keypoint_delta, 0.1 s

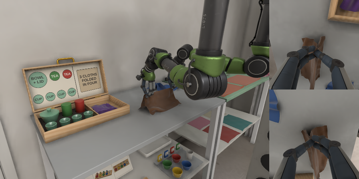R 239 336 1030, 0 100 0, 61 1 -79, 0, tips 0 -9 144, 12 2 146, -12 3 146. L 69 338 897, 0 100 0, -63 0 78, 0, tips 0 8 145, 12 -5 147, -12 -3 147. Base. Camera 1290, 0 32 95, 100 1 0

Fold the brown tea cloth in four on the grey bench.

R491469512500499500500499500t500521489i500485492m500483491 L490469512500499499500499499t500476487i500518490m500520489 B500500500
